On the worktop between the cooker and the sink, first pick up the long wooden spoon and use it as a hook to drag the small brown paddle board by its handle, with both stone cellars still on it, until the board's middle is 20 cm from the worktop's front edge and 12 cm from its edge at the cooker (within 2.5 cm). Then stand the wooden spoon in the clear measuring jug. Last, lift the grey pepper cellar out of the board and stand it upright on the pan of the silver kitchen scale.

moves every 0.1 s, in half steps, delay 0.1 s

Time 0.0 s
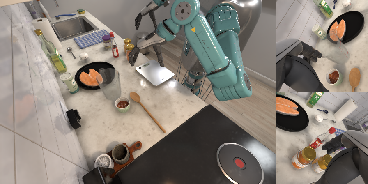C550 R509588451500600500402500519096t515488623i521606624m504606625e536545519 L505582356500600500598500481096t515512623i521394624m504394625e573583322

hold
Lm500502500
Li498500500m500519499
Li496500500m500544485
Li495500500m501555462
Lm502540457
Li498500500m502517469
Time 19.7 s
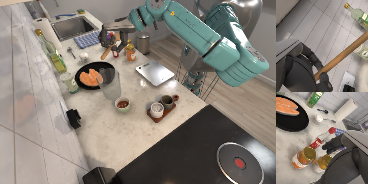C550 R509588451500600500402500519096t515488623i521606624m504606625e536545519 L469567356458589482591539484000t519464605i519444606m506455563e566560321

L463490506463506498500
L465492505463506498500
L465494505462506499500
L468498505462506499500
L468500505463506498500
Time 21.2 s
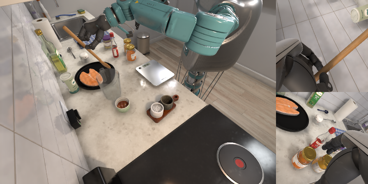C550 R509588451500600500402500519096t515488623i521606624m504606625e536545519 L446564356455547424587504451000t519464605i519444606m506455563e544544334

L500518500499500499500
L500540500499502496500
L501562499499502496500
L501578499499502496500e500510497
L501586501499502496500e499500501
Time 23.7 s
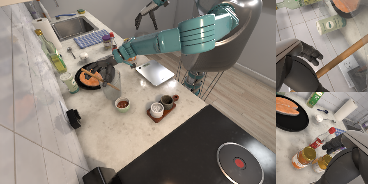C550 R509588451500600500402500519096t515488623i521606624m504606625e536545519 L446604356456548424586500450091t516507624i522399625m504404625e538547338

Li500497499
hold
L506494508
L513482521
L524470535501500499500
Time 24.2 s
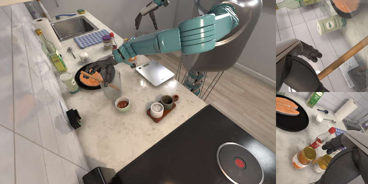C550 R509588451500600500402500519096t515488623i521606624m504606625e536545519 L447603356456548424586500449096t515512623i521394624m504394625e538547338

L542462546504502496500
L558468535511504491500t500499500i500501500m500501500
L572484506518506484500
L580502483524508478500
L582510476528510477500m500501500
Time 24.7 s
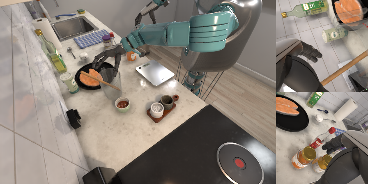C550 R509588451500600500402500519096t515488623i521606624m504606625e536545519 L459596364457556430585498447096t515511623i521395624m504395625e546544333

L582512476529510476500t500499501i500501501m500502500
L580512478529510476500
L580514478527510476500t500498501i500502501
L579514476527510476500m500501500e569612495
L580514475527510476500t500497501i500502501e565594505
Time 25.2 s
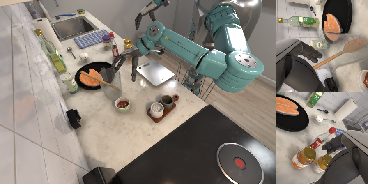C550 R509588451500600500402500519096t515488623i521606624m504606625e536545519 L481600359465580451578496438096t515510624i521396625m504397625e569571321

L582514474528510474500t500494501i500504501m500503500
L582514474528510474500t500499500i499500500m500501500
L579514474528510474500t500495501i500502500m500502500
L579516474528508474500t500501499i500501499
L580518472527508476500t500498500i500501500m500502500
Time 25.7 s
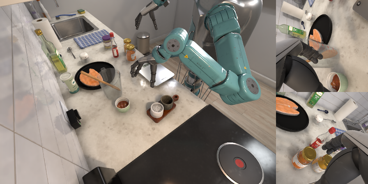C550 R509588451500600500402500519096t515488623i521606624m504606625e536545519 L503604354481595476571497429092t515505625i521399626m504399625e584592324

L579526474525508477500t500501499i500500499
L577536475524508478500
L570548479518506481500i500501500m500501500
L556560482511504489500
L539560488m500501500e548524525
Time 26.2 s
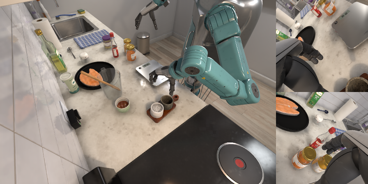C550 R509588451500600500402500519096t515488623i521606624m504606625e536545519 L524612348497600498565500424089t516505624i521401625m504401625e596603330

L527550493
L518532496
L507514498
L501504499
hold
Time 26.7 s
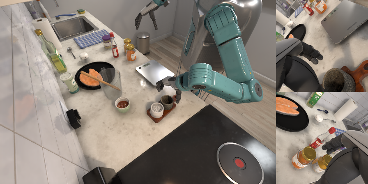C550 R509587451500600500402500519096t515488623i521606624m504606625e536545519 L531623347499600500564501423089t516505624i521401625m504401625e605608335

hold
L500510500
L500520500t499498500
L500530500i500502500m500501500
L500536500t500497500i500503500m500503500
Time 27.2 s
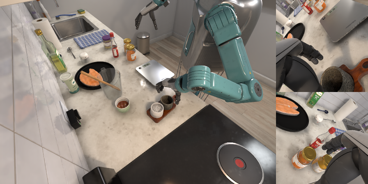C550 R509588451500600500402500519096t515488623i521606624m504606625e536545519 L531625347500600500564500423088t515504624i521401625m504401625e606609336

L499536499t500495501m500502500
L500534500t500489501i500505501m500504500
L500528500t500499500i500501500m500501500
L499522501t500494500i500504500m500503500
L500512500t500504499i500500499
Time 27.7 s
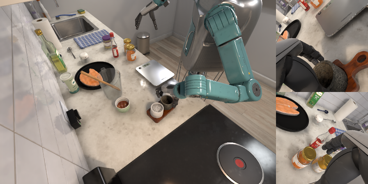C550 R509588451500600500402500519096t515488623i521606624m504606625e536545519 L530634347500600500564500423076t515497625i521406626m504405625e608611339

hold
Lt500504500i500499500
Lt500496500i500504500m500503500
Lt500490500i500510500m500508500
Lt500488500i500512500m500512500
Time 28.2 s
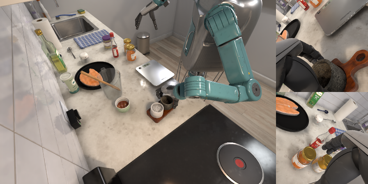C550 R509588451500600500402500519096t515488623i521606624m504606625e536545519 L531635347500600500564500423073t515497624i521409625m504408625e608612339

Lt500497500i500502500m500502500
Lt501486499i500508500m500503500
Lt502471496i500517498m500507499
Lt503461491i499525496m500512498
Lt502464492i499525496m500512498
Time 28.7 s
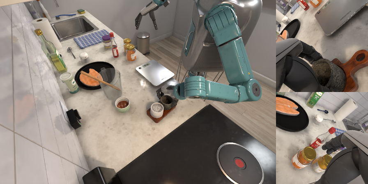C550 R509588451500600500402500519096t515488623i521606624m504606625e536545519 L531635346500600500564500423057t515488624i521417625m504415625e608612339

Lt502463490i499527495m500515497
Lt502466492i499525496m500514498
Lt502470494i500521497m500512498
L500498500t501476496i500517498m501509499
L500488500t501480497i500514499m501508499
L499474501t501483498i499512499m500507499
L497460514500504500500t501485498i499511499m500506499
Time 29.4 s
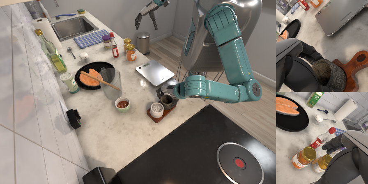C550 R509588451500600500402500519096t515488623i521606624m504606625e536545519 L531634347500600500564500424057t515488625i522417625m504416625e608611339

L496452535500510500500t501484498i499512499
L490464568500520500500t501479497i499515498m500508498
L487484596500528500500t501475496i499517498m500509498
L487496608501530499500t502474495i499518497
L487498608501530499500i500518498
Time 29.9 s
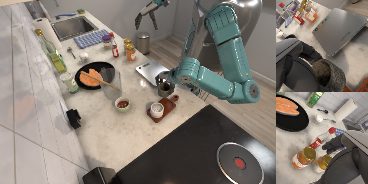C550 R509588451500600500402500519096t515488623i521606624m504606625e536545519 L528626363500600500551500414057t515489624i521418625m504416625e602609335

L487500605500530500500t502474496i500517498
L489502603501530501500
L489504601501528501500t501476496i499516498
L491506598501526501500t501477496i499515498m501508499
L491508595503526500500t501478497e418484498
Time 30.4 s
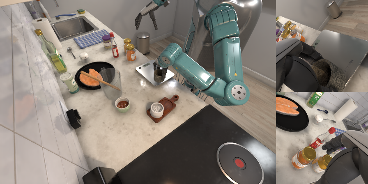C550 R509587451500600500402500519096t515488623i521606624m504606625e536545519 L525627390500600499527499404057t515489624i521418625m504416625e585604330

L491508592503526500500t501479497m501507499e415498512
L491506575501520501500i499514498
L494504558501516501500
L496502533
hold
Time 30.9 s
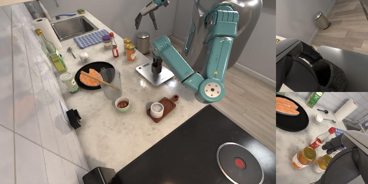C550 R509588451500600500402500519096t515488623i521606624m504606625e536545519 L524629410500600499508499400057t515489624i521418625m504416625e565603333

Lt502478497i500515499m500508499
hold
hold
hold
hold
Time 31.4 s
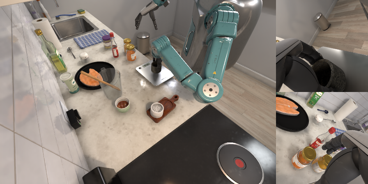C550 R509588451500600500402500519096t515488623i521606624m504606625e536545519 L523629410500600500508500400057t515489624i522418626m504416625e564604334

hold
L501506501t501477497i499516498
L501514501
L500518500
L500518500
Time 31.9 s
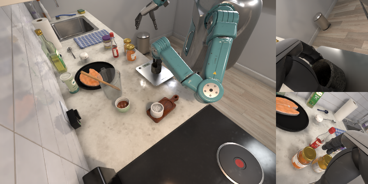C550 R509588451500600500402500519096t515488623i521606624m504606625e536545519 L524631410500600500508500400057t515489624i521418626m504416625e565605334

L500516500t502476496
L500512500
hold
hold
L500502500t502481498i499512499m500506499
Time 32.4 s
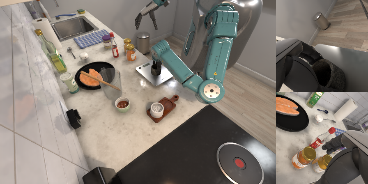C550 R509587451500600500402500519096t515488623i521606624m504606625e536545519 L524634410500600500508500400057t515489624i521418625m504416625e567606334

Lt500494500i500504500m500502500
Lt500501500i500499500m500499500
Lt500501500i500499500
Lt500501500i500498500m500498500
Lt500502500i500498500m500497500
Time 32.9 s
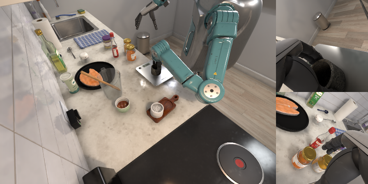C550 R509588451500600500402500519096t515488623i521606624m504606625e536545519 L524634410500600500508500400061t515491624i521416626m504415625e567606334

Lt500506500i500494500m500494500
Lt500510500i500490500m500490500
Lt500508500i500492500m500494500
Lm500497500
L500498500t500502500i500498500m500498500
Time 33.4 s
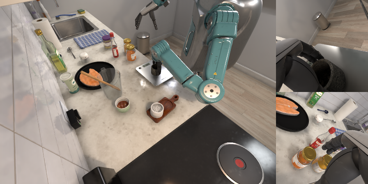C550 R509588451500600500402500519096t515488623i521606624m504606625e536545519 L524634410500600500508500400079t515500625i521406626m504406625e567606334

L500486500
L500472500t500503500i500497500m500497500
L500456497
L500444494t500503500i500497500m500497500
L501438479t500503500i500497500m500496500
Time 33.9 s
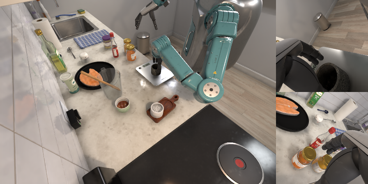C550 R509588451500600500402500519096t515488623i521606624m504606625e536545519 L524627410500600500508500400087t515504625i522402626m504403625e565604334

L502436463t500503500i500497500
L504436450t500504500i500497500m500496500e514464474
L505440446i499497500m500497500e517474480
L504450453t500503499m500497499e514482486
L502464463i500499500m500498500e508488491
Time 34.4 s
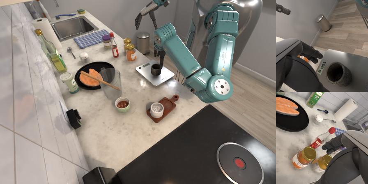C550 R509588451500600500402500519096t515488623i521606624m504606625e536545519 L524610399500600500508500400096t515509624i521397625m504397626e565595328

L501480479e504492496
hold
hold
hold
hold
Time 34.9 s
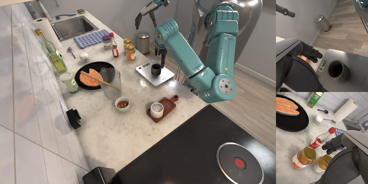C550 R509587451500600500402500519096t515488623i521606624m504606625e536545519 L525606395500600500508500400096t515511623i521396625m504396626e567593327

hold
hold
hold
hold
hold
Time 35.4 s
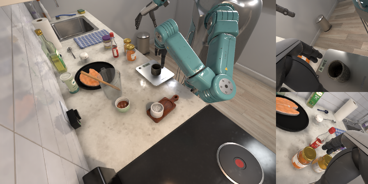C550 R509588451500600500402500519096t515488623i521606624m504606625e536545519 L525606395500600500508500400096t515511623i521396625m504396626e567593327

done
